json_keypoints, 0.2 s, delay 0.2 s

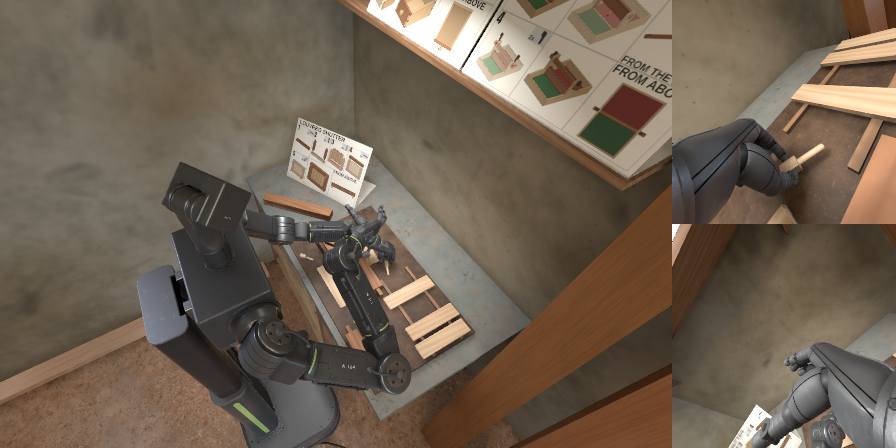R 458 41 510, 32 94 -7, 91 -33 -26, 81, tips 13 -10 103, 18 89 104, 3 90 105, -11 90 102, -24 88 86. L 592 88 49, -7 -16 -98, -92 38 0, 3, tips 13 -27 104, 13 -49 105, 6 -37 53, -8 -35 48, -18 -34 43. Base. Camera 114 -533 1278, 25 57 -78, 88 -46 -5
{"right": {"points": [419.7, -72.7, 517.8, 412.5, 57.2, 522.8, 503.9, 24.3, 496.7], "thumb": [12.5, -10.4, 103.3], "index": [17.8, 89.0, 104.3], "middle": [3.3, 89.6, 105.3], "ring": [-10.6, 89.9, 102.2], "little": [-23.6, 87.9, 85.7]}, "left": {"points": [600.3, 107.3, 167.5, 581.0, 92.8, 49.4, 602.6, 83.9, 49.3], "thumb": [12.8, -27.5, 104.1], "index": [13.2, -49.4, 105.0], "middle": [5.8, -37.5, 52.8], "ring": [-8.3, -35.1, 47.6], "little": [-18.1, -34.2, 43.2]}, "base": [0.0, 0.0, 0.000]}

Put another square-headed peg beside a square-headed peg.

{"right": {"points": [419.2, -72.4, 518.2, 412.0, 57.4, 522.8, 503.4, 24.5, 496.9]}, "left": {"points": [566.7, 148.9, 234.2, 552.3, 131.0, 116.0, 571.9, 127.0, 115.9], "thumb": [13.9, -36.0, 101.9], "index": [14.6, -41.6, 102.0], "middle": [5.8, -37.5, 53.8], "ring": [-8.3, -36.0, 47.9], "little": [-18.1, -34.2, 44.3]}, "base": [-0.1, 0.2, 0.000]}
